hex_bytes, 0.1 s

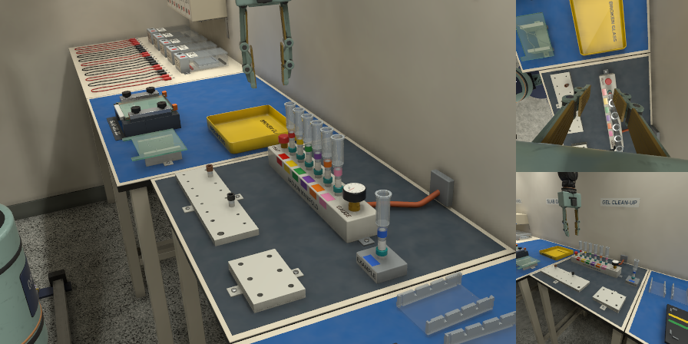R -1 364 1257, 1 100 1, 100 -2 7, 60. Base. Camera 600, -3 44 90, 100 7 0

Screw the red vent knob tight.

7F07BA7F4800800800A93800800800
